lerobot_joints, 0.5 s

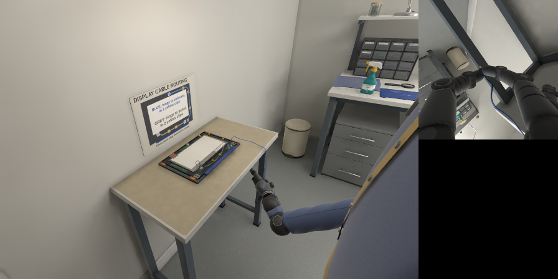R joints -4 23 -35 78 71 -24 -17, 633 -515 625, 65 -72 -24, 67 40 62, 58, tips 0 -20 174, 15 -3 168, -15 122 159. Torso joints 828. Base. Camera 164 330 1468, 61 -59 -52, -72 -70 -5
{"j1.pos": -3.9, "j2.pos": 23.2, "j3.pos": -35.0, "j4.pos": 78.1, "j5.pos": 70.9, "j6.pos": -23.9, "j7.pos": -17.4, "grip.pos": 38, "thumb_x.pos": 0.0, "thumb_y.pos": -20.5, "thumb_z.pos": 173.7, "index_x.pos": 15.2, "index_y.pos": -2.7, "index_z.pos": 167.8, "middle_x.pos": -15.2, "middle_y.pos": 122.2, "middle_z.pos": 159.1, "t1.pos": 828.5, "forward.pos": 0.0, "left.pos": 0.0, "turn_left.pos": 0.0}

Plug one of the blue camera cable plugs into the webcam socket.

{"j1.pos": -3.9, "j2.pos": 23.2, "j3.pos": -35.0, "j4.pos": 78.1, "j5.pos": 71.0, "j6.pos": -23.9, "j7.pos": -17.4, "grip.pos": 26, "thumb_x.pos": 0.0, "thumb_y.pos": -7.5, "thumb_z.pos": 174.5, "index_x.pos": 15.2, "index_y.pos": -10.6, "index_z.pos": 164.4, "middle_x.pos": -15.2, "middle_y.pos": 122.4, "middle_z.pos": 159.1, "t1.pos": 828.5, "forward.pos": 0.0, "left.pos": 0.0, "turn_left.pos": 0.0}
